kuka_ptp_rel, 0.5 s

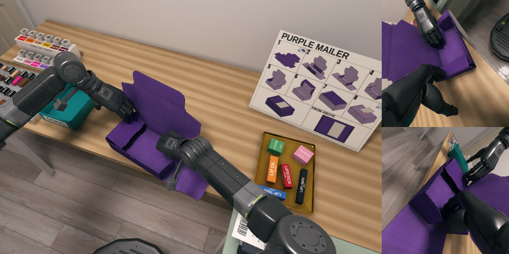R joints 63 39 -89 94 67 -32 -26, 481 -70 24, 30 0 -95, 20 98 7, 11, tips 19 34 124, 21 61 126, 4 59 124, -12 57 122, -28 59 109. L joints 47 26 -37 84 58 -88 -58, 524 164 92, 19 25 -95, -7 97 25, 84, tips 15 4 124, 21 -100 125, 4 -90 123, -12 -98 122, -28 -98 105. Torso joints 335. Base. Camera 132 -252 754, 54 18 -83, 34 -94 2

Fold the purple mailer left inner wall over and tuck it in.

R: PTP_REL {A1 3.04, A2 2.72, A3 1.75, A4 5.47, A5 0.80, A6 -4.19, A7 2.42}
R: GRIP(25.4)
R: SET_thumb({thumb_x -3.0, thumb_y -7.3, thumb_z 1.0})
R: SET_index({index_x 0.0, index_y 5.9, index_z 0.0})
R: SET_middle({middle_x 0.0, middle_y 7.4, middle_z 1.6})
R: SET_ring({ring_x 0.0, ring_y 9.9, ring_z 0.0})
R: SET_little({little_x -0.4, little_y 10.0, little_z 0.0})
L: PTP_REL {A1 -0.02, A2 0.02, A3 0.01, A4 0.07, A5 0.00, A6 -0.01, A7 0.03}
L: GRIP(92.8)
L: SET_index({index_x -0.6, index_y 2.1, index_z 0.3})
L: SET_middle({middle_x -0.7, middle_y -1.2, middle_z -0.2})
